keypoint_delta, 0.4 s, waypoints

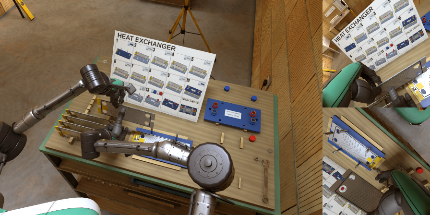R -109 727 470, 28 15 95, -6 99 -14, 90, tips 15 -6 124, 24 99 125, 6 99 125, -10 40 66, -22 39 59. L -134 696 520, -3 99 -13, -25 -14 -96, 0, tips 15 -41 123, 25 -52 125, 4 -53 124, -11 -43 56, -22 -41 51. Base. Camera 907, 3 81 59, 100 -4 0

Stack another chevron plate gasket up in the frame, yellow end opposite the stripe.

R500500500492505502497496502t500501500i500500500m500501500r500501500l500500499 L499500500500500496503501505t505467482i494519490m501515492r500500500l500500500 B500500500
